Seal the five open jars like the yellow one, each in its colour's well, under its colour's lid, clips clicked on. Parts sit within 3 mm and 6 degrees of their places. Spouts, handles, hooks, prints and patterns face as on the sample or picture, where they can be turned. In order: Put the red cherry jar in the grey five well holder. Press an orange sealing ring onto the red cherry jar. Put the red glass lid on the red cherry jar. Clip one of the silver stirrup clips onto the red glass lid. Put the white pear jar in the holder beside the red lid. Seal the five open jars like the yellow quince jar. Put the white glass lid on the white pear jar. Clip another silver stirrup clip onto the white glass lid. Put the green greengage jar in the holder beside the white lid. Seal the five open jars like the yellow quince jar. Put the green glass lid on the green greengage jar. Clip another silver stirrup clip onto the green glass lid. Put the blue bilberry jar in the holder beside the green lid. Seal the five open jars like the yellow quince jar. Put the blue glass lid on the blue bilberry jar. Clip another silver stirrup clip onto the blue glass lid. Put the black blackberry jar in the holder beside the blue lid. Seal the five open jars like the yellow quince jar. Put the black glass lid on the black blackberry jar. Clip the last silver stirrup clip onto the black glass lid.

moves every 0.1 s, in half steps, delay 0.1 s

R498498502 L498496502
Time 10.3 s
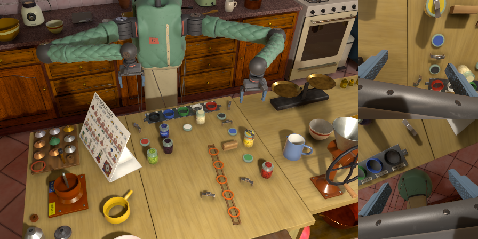C541 R434768630500600500401500489110e314731664 L596773601500600500401500489110e647735716

R498496502 L498494502
R498490502e505498495 L498488502e495496487
R497482504e505488495 L497480504e494488489
R497474504e505480495 L497472504e495478487
R497466504e505474495 L499466504e493472486
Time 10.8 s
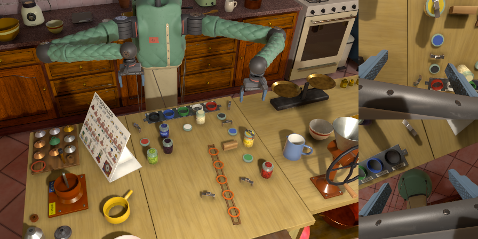C541 R434765630500600500401500489110e314728664 L596770601500600500401500489110e647732716

R498460502e505470495 L498460502e493468486
R498454502e508468493 L498452502e491468484
R498452502e508466493 L498450502e492464482
R498456502e506466493 L498456502e493464486
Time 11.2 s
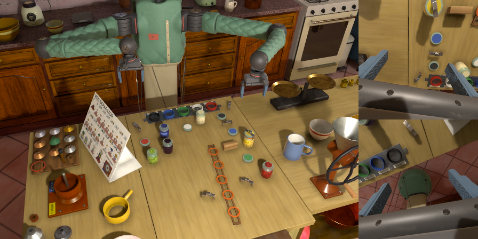C541 R434757630500600500401500489110e314720664 L596762601500600500401500489110e647725716

R498458502e505464495 L498456502e495460487
R497458504e505462495 L498454502e493462486
R497458504e505464495 L497456504e493464486
R498462502e506468493 L497462504e493468486
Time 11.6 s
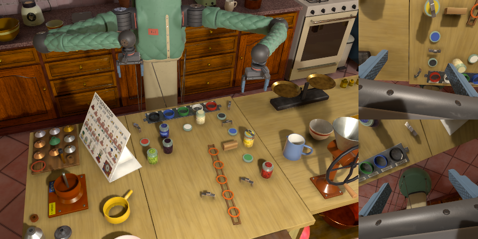C541 R434749630500600500401500489110e314714664 L597754601500600500401500489110e647718716

R498458502e506466493 L498456502e493464484
R500452502e506460493 L498452502e493458484
R497450504e506456493 L498448502e493454484
R497452504e505458495 L497450504e493456486
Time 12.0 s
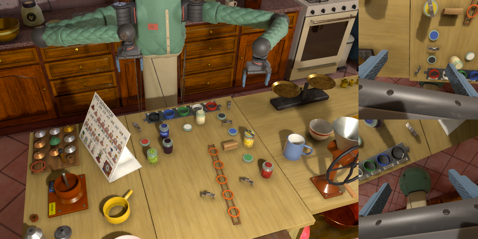C541 R434739630500600500401500489110e314703664 L597744601500600500401500489110e647707716

R497458504e505466495 L497456504e493464484
R498456502e508466493 L498454502e493462484
R498456502e506464493 L498456502e491462484
R498456502e506462493 L498454502e493460484
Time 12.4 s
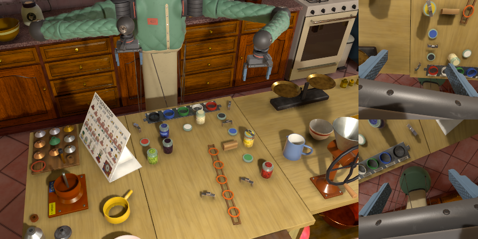C541 R434732630500600500401500489110e314696664 L597736601500600500401500489110e647700716

R497454504e506462493 L497454504e493460484
R497450504e506458493 L497448504e491456484
R497452504e506458493 L497448504e491456484
R498452502e508458493 L498450502e491456484
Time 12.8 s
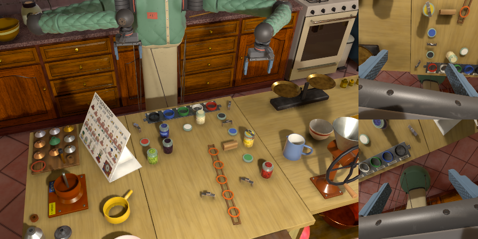C541 R434721630500600500401500489110e314684664 L597726601500600500401500489110e647688716

R498456502e508464493 L498456502e491462484
R498464502e508472493 L498462502e493470484
R498464502e506470493 L498462502e491468484
R498460502e506468493 L496460501e491466484
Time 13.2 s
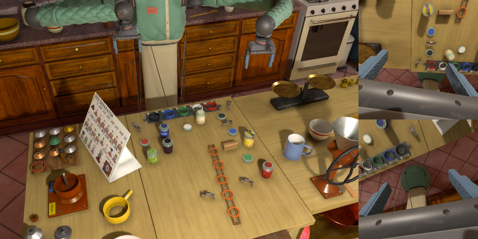C541 R434713630500600500401500489110e314676664 L597717601500600500401500489110e647680716

R497460504e506468493 L495460503e491466484
R497456504e506464493 L497454504e491462484
R497454504e506462493 L497452504e491460484
R497454504e508462493 L497452504e493460484
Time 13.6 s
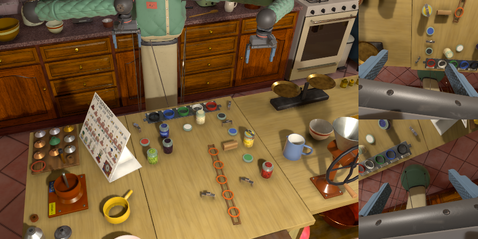C541 R434705630500600500401500489110e314670664 L597710600500600500401500489110e647674716

R497454504e508462493 L497454504e492460482
R498458502e508466493 L498456502e492462482
R498464502e508470493 L498462502e492468482
R498466502e506472493 L498464502e492472482
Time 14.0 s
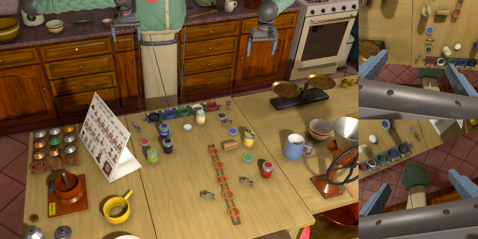C541 R434696630500600500401500489110e314661664 L597701601500600500401500489110e647665716

R497462504e506468493 L497460504e492466482
R497458504e506462493 L497456504e491458484
R497462504e505464495 L495460503e494460482
R495470503e506472493 L495468503e489468483
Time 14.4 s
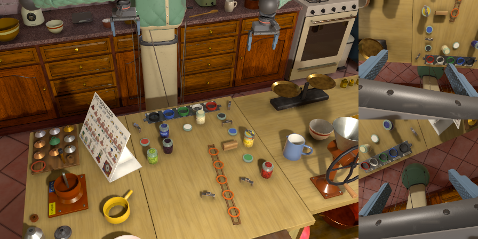C541 R434688630500600500401500489110e314651664 L597693601500600500401500489110e647655716

R495480503e506484493 L497478504e490482481
R498486502 L498486502e490494480
hold
hold
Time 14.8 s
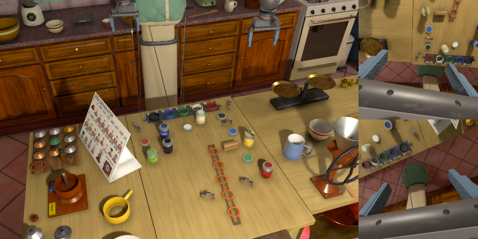C541 R434684630500600500401500489110e314648664 L597689601500600500401500489110e647652716

hold
hold
L497494505
hold
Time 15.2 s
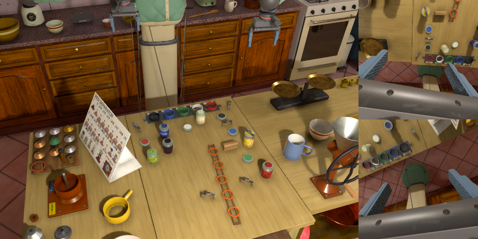C541 R434685630500600500401500489110e314648664 L597690600500600500401500489110e647652716

B502500501
B506500501
B509501502
B512501503
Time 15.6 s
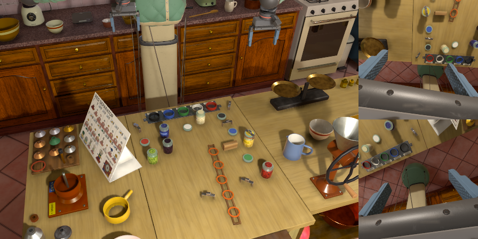C541 R435684629500600500401500488110e315648661 L597689600500600500401500488110e648652715

B516502504
B519502504
B521502505
B523502506
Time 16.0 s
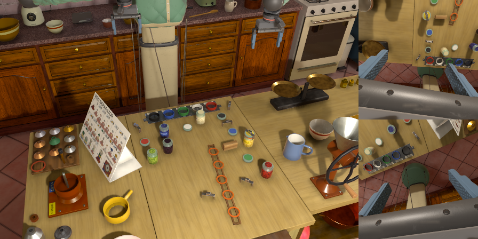C541 R438685621500600500401500487110e318648652 L601690594500600500401500487110e650652710

B526502507
B528502507
B529503507
B530503507
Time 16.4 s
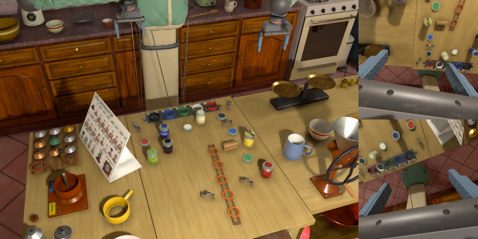C541 R443684610500600500401500485110e323648638 L607689586500600500401500485110e654652702

B531503507
B532503508
B532503508
B531503508
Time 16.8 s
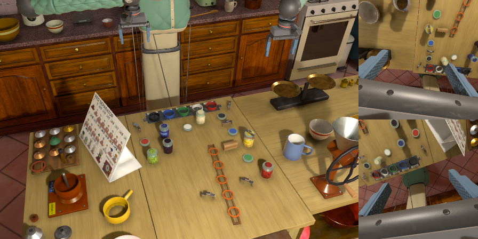C541 R450685596500600500401500483110e329648622 L614689576500600500401500483110e659652694

B530503507
B530503507
B529502507
B528502507
